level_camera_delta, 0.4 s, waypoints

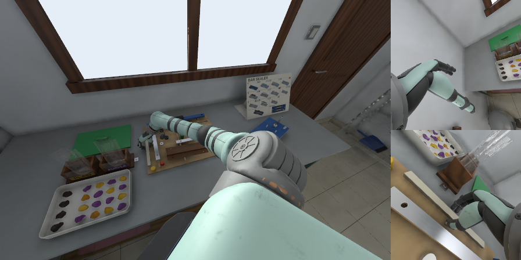R -254 628 459, 0 100 0, -95 0 -33, 26, tips 13 20 104, 20 59 106, 5 59 105. L -491 105 -114, 0 100 0, 79 0 -62, 81, tips 13 10 103, 18 -89 104, 3 -90 105. Base. Head -52 44. Camera 1449, 3 72 70, 100 -4 0

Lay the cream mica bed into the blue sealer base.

R500500500500500500489t500505500i500491500m500494500 L500500500
